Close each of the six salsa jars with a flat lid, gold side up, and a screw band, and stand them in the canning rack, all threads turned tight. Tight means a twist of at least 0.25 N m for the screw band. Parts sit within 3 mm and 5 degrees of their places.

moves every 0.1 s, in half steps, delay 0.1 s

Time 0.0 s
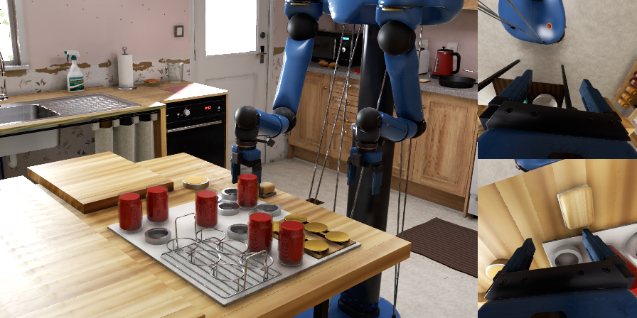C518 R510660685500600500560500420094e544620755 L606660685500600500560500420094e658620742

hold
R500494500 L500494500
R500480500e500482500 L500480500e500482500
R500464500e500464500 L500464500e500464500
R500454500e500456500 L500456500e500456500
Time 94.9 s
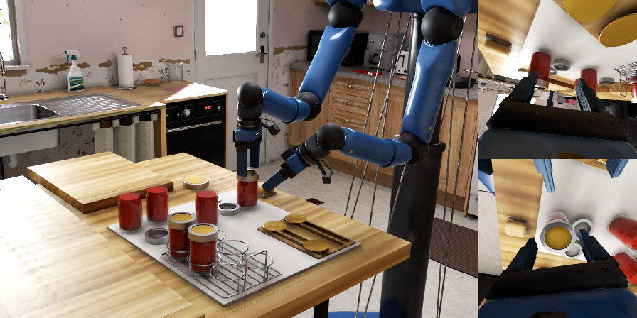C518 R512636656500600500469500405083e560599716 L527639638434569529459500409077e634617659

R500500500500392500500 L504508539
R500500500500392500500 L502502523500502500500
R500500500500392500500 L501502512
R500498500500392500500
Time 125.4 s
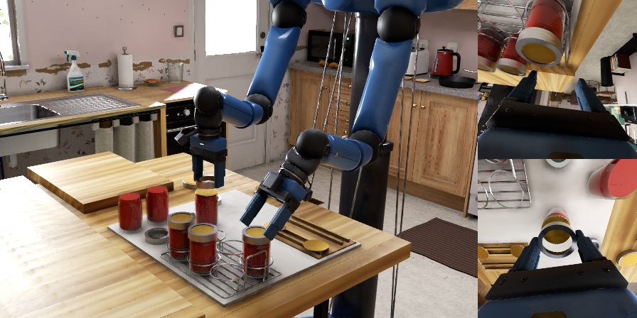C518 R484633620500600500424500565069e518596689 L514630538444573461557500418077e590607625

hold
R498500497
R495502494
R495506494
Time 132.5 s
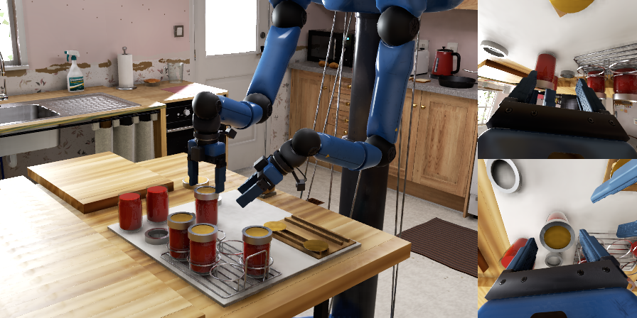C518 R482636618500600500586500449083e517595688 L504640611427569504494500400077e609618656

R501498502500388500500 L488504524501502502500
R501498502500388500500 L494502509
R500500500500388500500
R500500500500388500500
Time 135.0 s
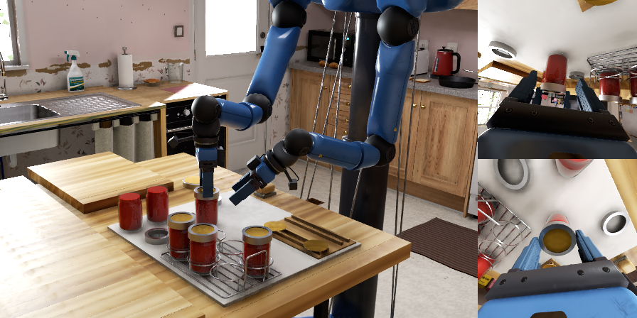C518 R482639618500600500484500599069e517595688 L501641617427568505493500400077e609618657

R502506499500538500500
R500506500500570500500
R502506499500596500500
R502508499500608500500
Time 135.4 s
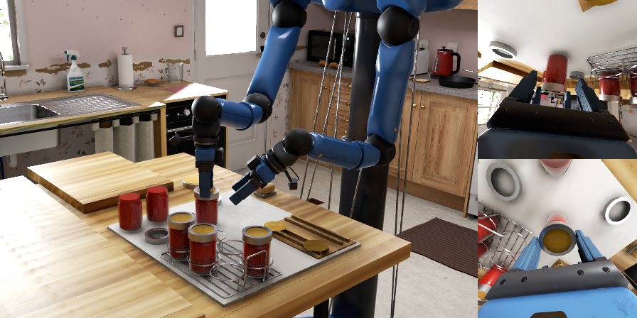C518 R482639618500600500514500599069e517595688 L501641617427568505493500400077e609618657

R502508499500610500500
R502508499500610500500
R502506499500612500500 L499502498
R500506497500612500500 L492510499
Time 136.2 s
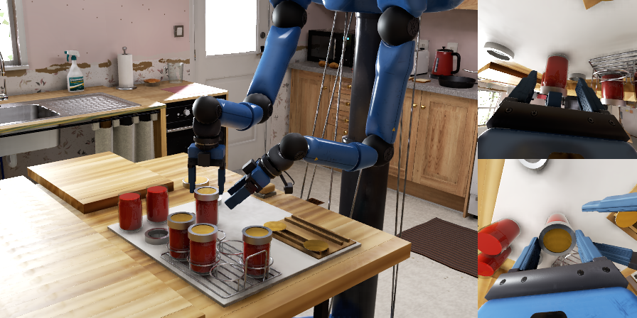C518 R482639618500600500597500477069e518595688 L496645617427568505493500400077e606618656

R497506500500610500500 L442530502
R500506500500608500500 L452516503
R501506502500602500500 L465506503
R501504502500574500500 L480502503
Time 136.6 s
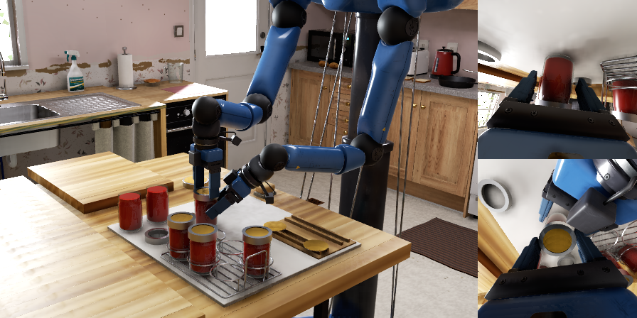C518 R482640618500600500548500412070e518595688 L484652618427568505493500400077e598617652

R501504502499544498500 L490500500500500500474
R500502500499522498500
hold
L500500500
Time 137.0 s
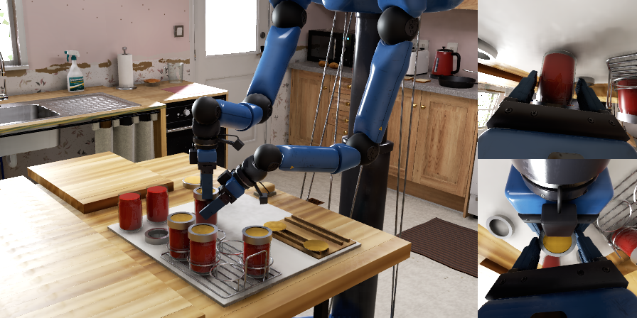C518 R482640618500600500511500401069e518595688 L481652618427568505493500400071e595616651

hold
hold
R502502499500502500500
R502502499500516500500
R502500499500532500500
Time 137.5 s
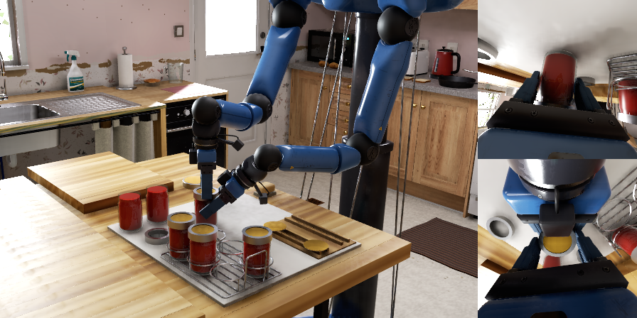C518 R482640618500600500509500400069e518595688 L481652618427568506492500400067e595616651

R502500499500540500500
R500498500500542500500
R500498500500534500500
R498496501500526500500
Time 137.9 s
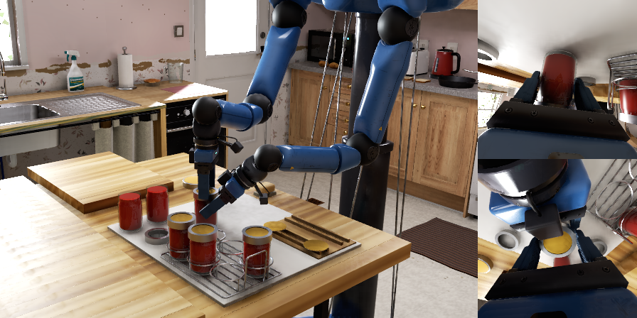C518 R482640618500600500483500401070e518595688 L481652618427568507490500401066e595616651

R498496501500518500500
hold
R501498502500506500500
hold
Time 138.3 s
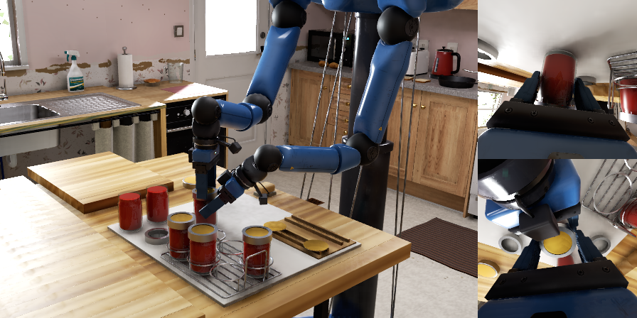C518 R482640618500600500475500403069e518595688 L481652618427568507490500400066e595616651

R501498502500506500510 L502502499500494497510
R500498500500506500508
hold
hold
hold
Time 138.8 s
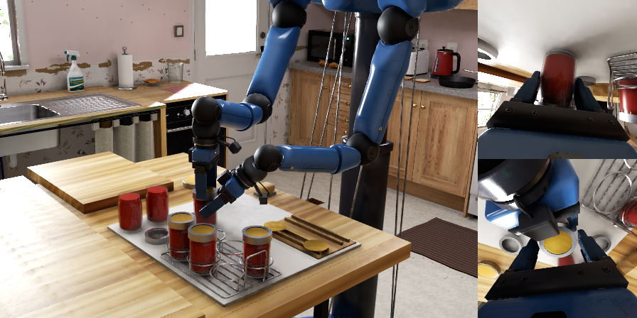C518 R482640618500600500474500403079e518595688 L481652618427568506491500400066e595616651

hold
R500500500500500500500
hold
hold
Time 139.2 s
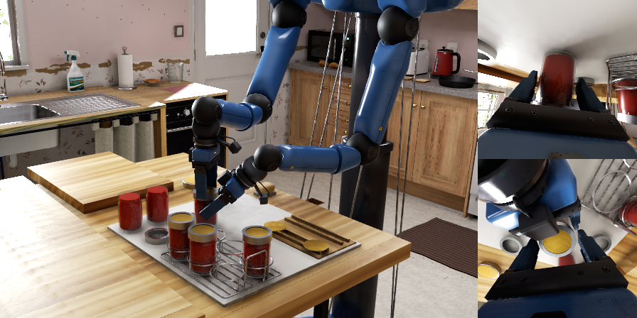C518 R482640618500600500473500404077e518595688 L481653618427568505493500400076e595616651

R501494502
R501486502
R499474506497500502500
R499468516492502503500 L500498500
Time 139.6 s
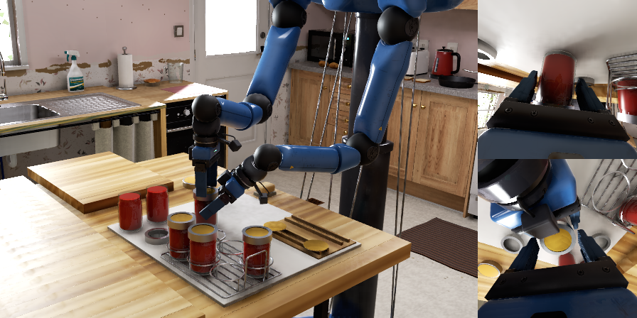C518 R482637618500600499473499404077e518595688 L481653618427569505493500400076e595616651

R496474542484506509500 L500494500500500497500
R493480569477510512500 L498488501499500491500
R496488590480514510500 L498474504499500481500
R496496597488514507500 L498462504497500472500
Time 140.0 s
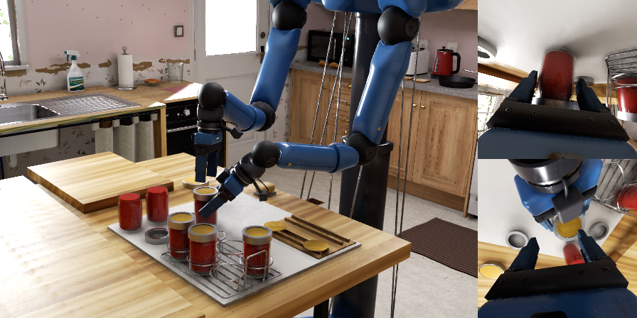C518 R481632629493599486468484406077e521604699 L481651618431572505493500400076e594616650

R494502591494512505500 L497462500499500471500
R495504578497512502500 L499468498498500474500
R498504558 L499480498500500483500
R499502540 L499490498500500493500
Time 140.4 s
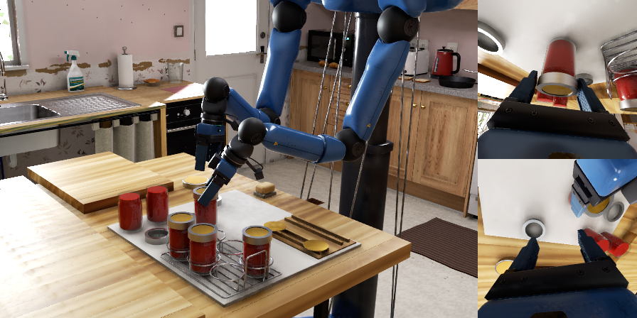C518 R480632648488598481461478411077e527612715 L480643618446584504493500400076e584612648

R500500524503502500500
R499500513 L500498500499500498500
L500498500
hold
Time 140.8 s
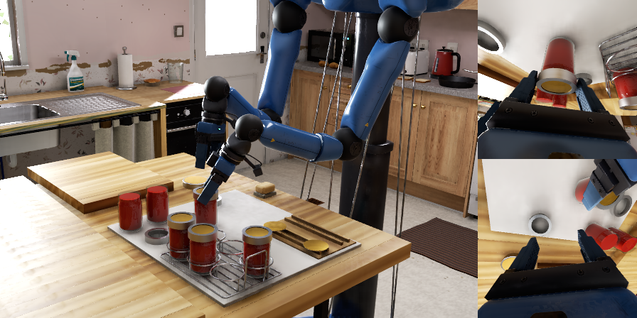C518 R480632652488598483460479411077e528614719 L480642618448585503493500400076e582611647

R500500500
L500500500500500500475
hold
hold
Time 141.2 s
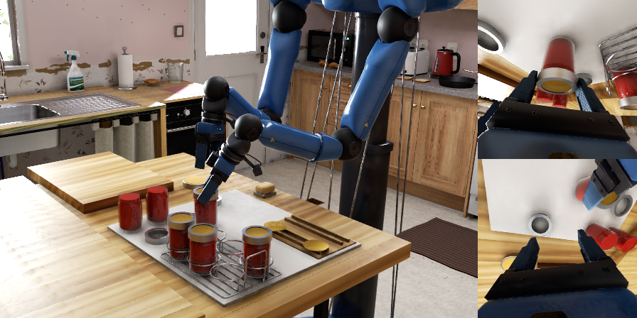C518 R480632652488598483460479411077e528614719 L480642618448585503493500400076e582611647

hold
hold
hold
hold
hold
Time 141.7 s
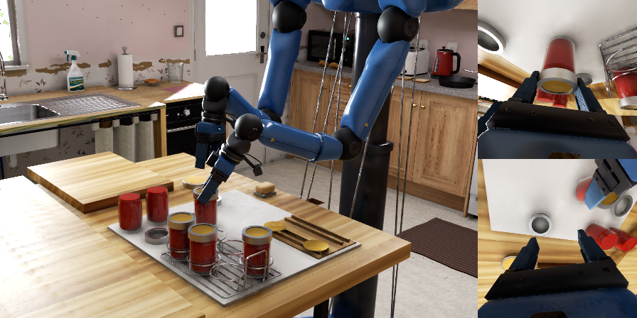C518 R480632652488598483460479411077e528614719 L480642618448585503493500400070e582611647

hold
hold
L502500499
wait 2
R506500495 L502498499
R513504488501494502495 L500492497
R528508477504476505500 L504478495
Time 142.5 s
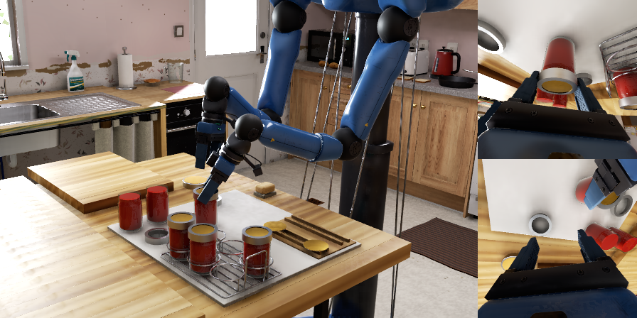C518 R481632652488598483460479411077e528614719 L480642618448585503493500400070e582611647

R541512465506456505500 L506464491
R549514459512432506500 L513460481
R554516456516412508500 L522456466
R556516454514402509500 L532456449
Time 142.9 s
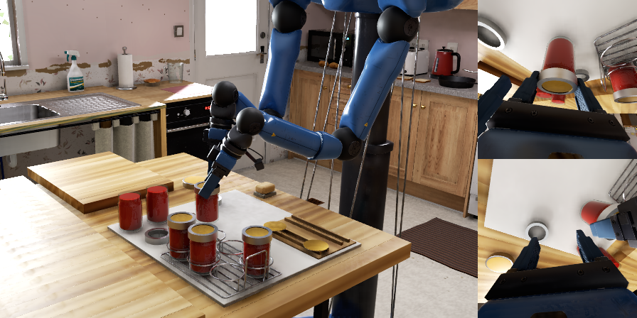C518 R488635645489598485492484402072e530613716 L482637616448586503493500400070e581611646

R556516454514400509500 L541460433
R556516454515400507500 L546460424
R554518456514400505500 L548458420
R554518456511400505500 L550458419
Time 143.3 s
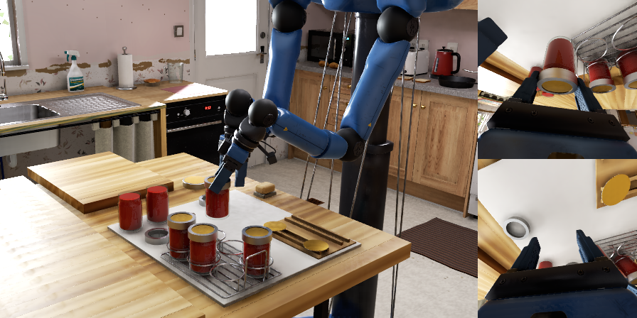C518 R501639635493599490563497422072e532611709 L490628602448585504493500400070e582610640

R554518456511400502500 L549460417
R554518456511398502500 L540458416
R554520456508400501500 L528458416
R554520456509402499500 L512460412
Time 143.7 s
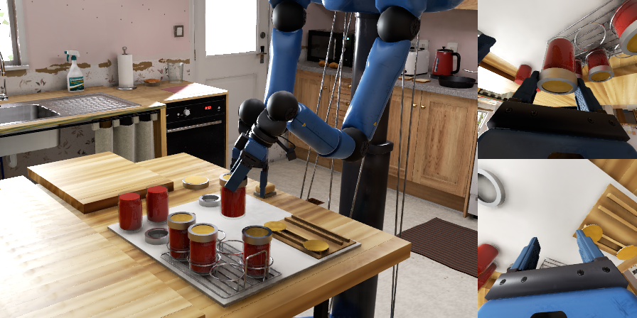C518 R513643625496600495599503489072e534608701 L500619583448585504493500400070e582606630

R553522457508404497500 L501460410
R553524457505422496500 L495458408
R549526459503446498500 L490458408
R535524470500470500500 L490460411
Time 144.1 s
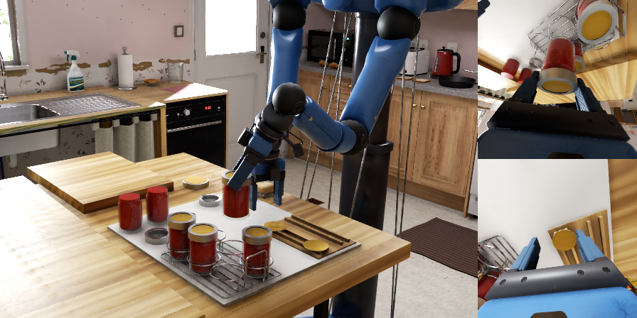C518 R524649615500600500584500555072e537603693 L501611563448586504493500400070e577597616

R521520485 L490464418
R509512496 L492478434
R503506500499500498500 L494496450
L494516465
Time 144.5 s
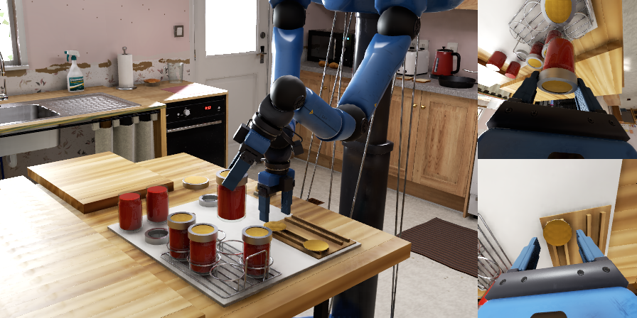C518 R530654610500600500575500566072e539601689 L499605545448585504493500400070e573583603

L497532472
L499552478
L498564484
L499572491
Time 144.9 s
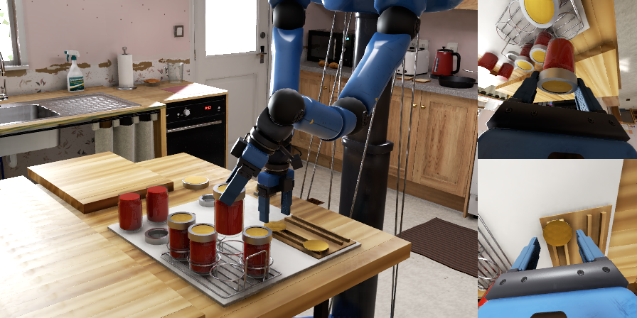C518 R530654610500600500575500566072e539601689 L497614537448585504493500400070e573579599

L499570496
L501556502
L501538502
L500522503
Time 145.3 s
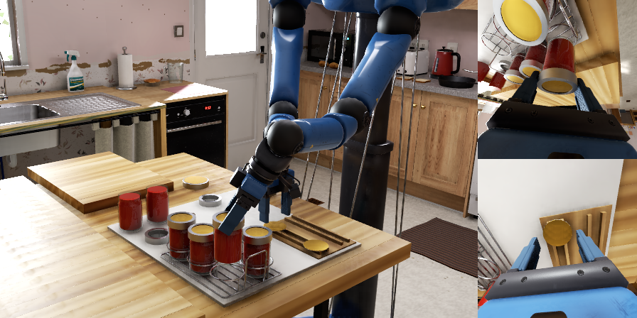C518 R530654610500600500575500566072e539601689 L497628535448585503493500400070e573580600

L501508504
hold
hold
L501496502
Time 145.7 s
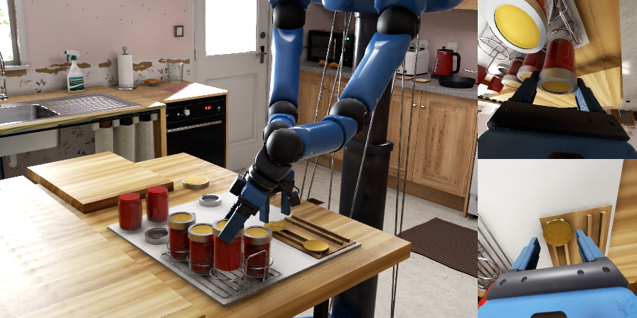C518 R530654610500600500575500566072e539601689 L497631536448585503493500400070e573580600

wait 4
L502494503
hold
hold
hold
L498506501501500502500
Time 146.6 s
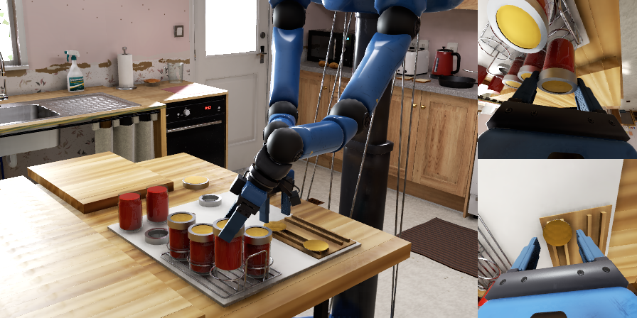C518 R530654610500600500575500566072e539601689 L497631536448585503493500400070e573580600

R501500502 L498514501
R500508500 L500520500
R500516500 L500522500
R501520502 L501524502
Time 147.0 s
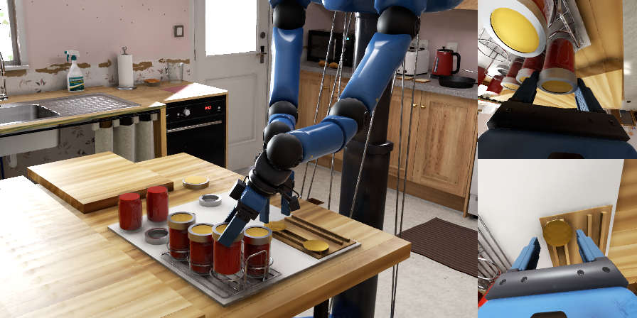C518 R530655610500600500575500566072e539601689 L497634536448585504493500400070e573580600

R501522502 L501524502
R501522502 L503520500
R501516502 L503512500
R501508502 L501506502
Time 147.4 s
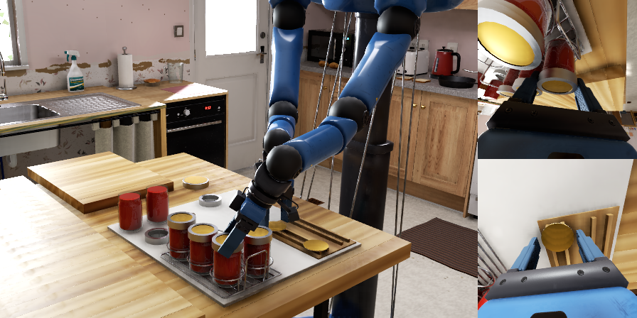C518 R530660610500600500575500566072e539601689 L497640536448585504493500400070e573579599

R501502502500500500488 L501504502500500500510
R501500502 L501500502500500500507
hold
R500500500 L501502502
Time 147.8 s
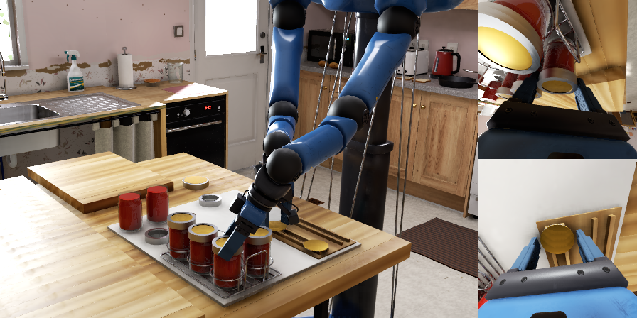C518 R530661610500600500575500566072e539601689 L497641536448585504493500400076e573578599

hold
hold
R500498500 L500498500
R500494500 L503494500
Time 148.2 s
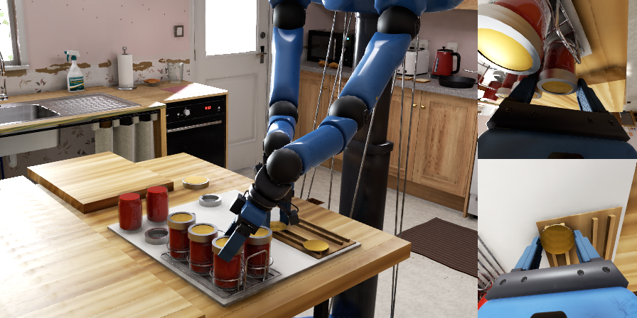C518 R530661610500600500575500566063e539601689 L497642536448585504493500400077e573578599

R498488501 L506486501
R485476503500498500500 L516468501
R464466509500494500500 L524452500501496502500
R430458516500480500500 L528460502500482507500
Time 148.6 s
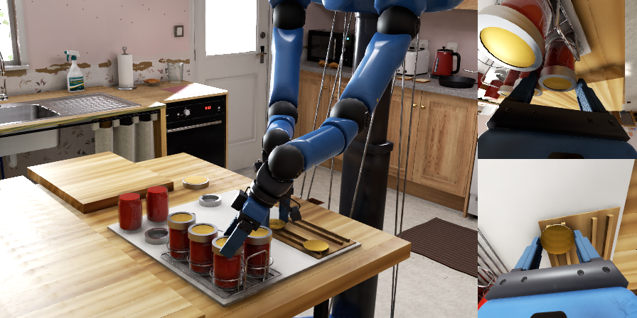C518 R528658610500600500575500566063e538601689 L499638536448585504493500400077e574581600

R402456522500466500500 L528472504499468513500
R387456525500460500500 L529484509499464516500
R383458526501458502500 L529490509497462517500
R383460526501456502500 L528494507497466517500
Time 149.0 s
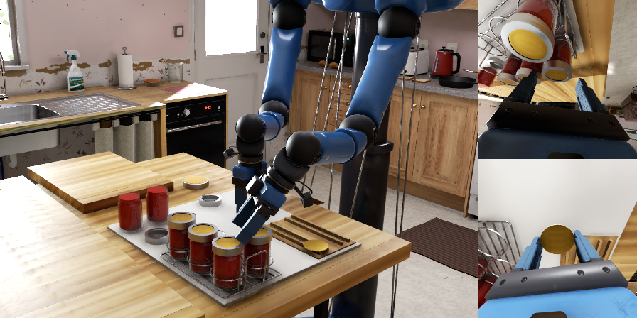C518 R509649614501600500558500581063e530601691 L505631537441581492513500401077e582594608

R384462525500456500500 L526496506498470514500
R384464525500458500500 L524500505497478510500
R386464524500460503500 L520502507498486507500
R396468521500466503500 L512500506
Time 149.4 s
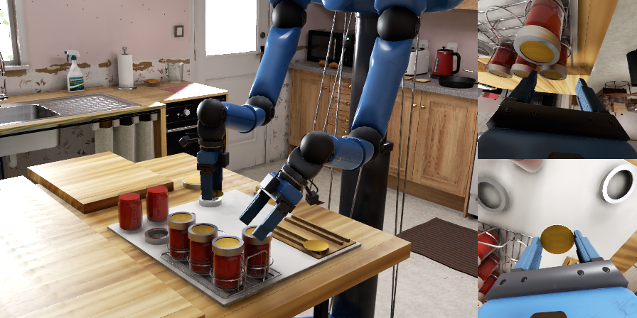C518 R480639620501600500525500597063e515595689 L512630538437574476536500407077e590605620

R411474520500474500500 L508500504500498500500
R432480515500486500500
R453484510
R475490506
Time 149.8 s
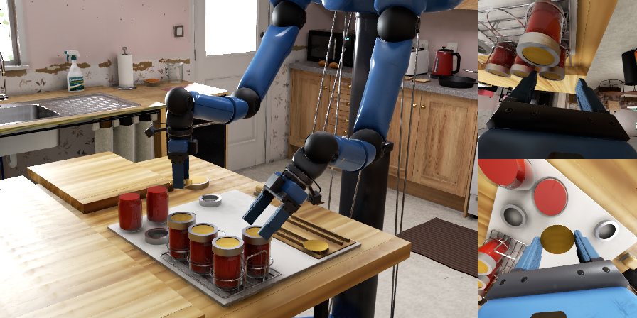C518 R463635624501600500509500600063e507590689 L513630539437573474538500407077e591605621

R491496501
R497498500
R498498501
R498498501500498500500
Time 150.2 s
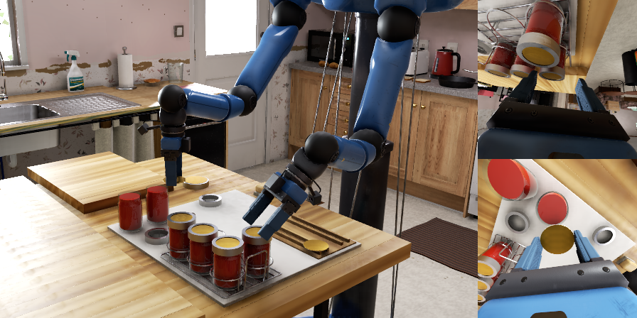C518 R459634625500600500509500600063e505589688 L513630539437573474538500407077e591605621

hold
hold
hold
R494500502
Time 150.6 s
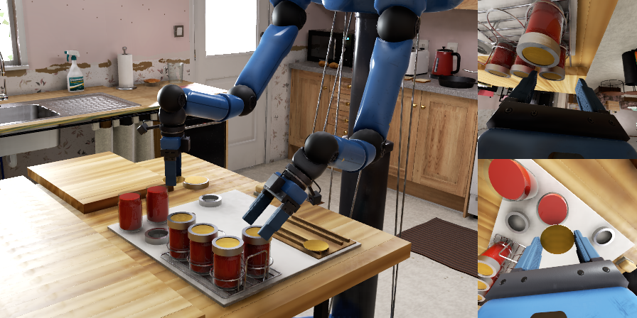C518 R459633625500600500508500600063e505589688 L513630539437573474538500407077e591605620

R484500502
R471502501
R462504503
R461506504
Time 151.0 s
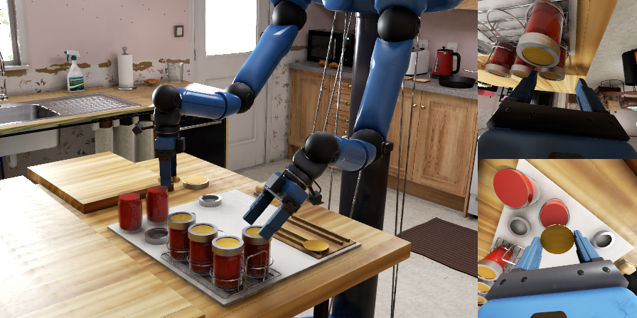C518 R454634625500600500509500600063e503587688 L513630539437573474538500407077e591605621

R464508504
R474512502
R486516501
R494514502
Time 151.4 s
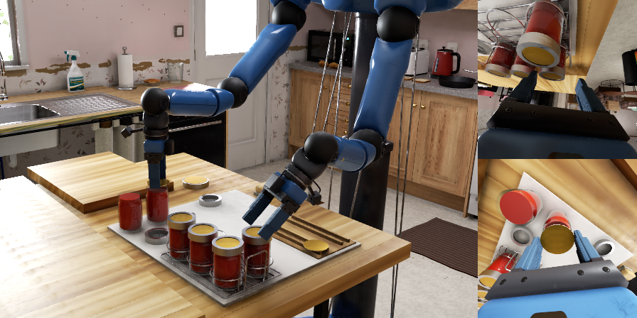C518 R447637626500600500508500600063e499582687 L513630539437573474538500407077e591605621

R498510501
R500506500
R500502500500500500510
hold
